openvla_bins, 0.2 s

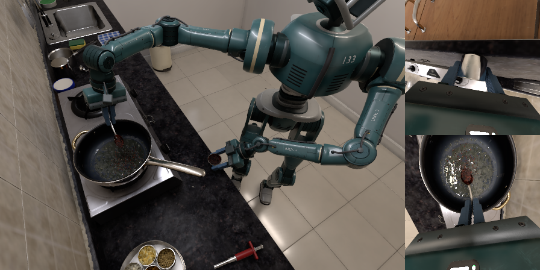R -306 -48 713, -14 75 65, -77 33 -54, 6. L 50 111 907, -83 36 43, 4 80 -59, 55. Camera 819, 2 -60 -80

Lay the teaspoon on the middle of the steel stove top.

131 131 123 153 116 138 0 128 128 128 128 128 128 197
